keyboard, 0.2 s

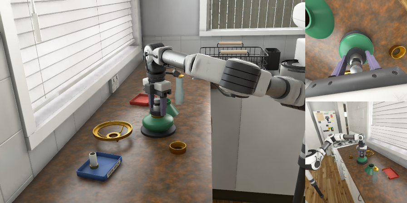R 2 428 1023, 0 100 0, 64 0 -77, 54. Base. Camera 513, -1 36 93, 100 4 0

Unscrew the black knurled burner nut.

> q24 x12
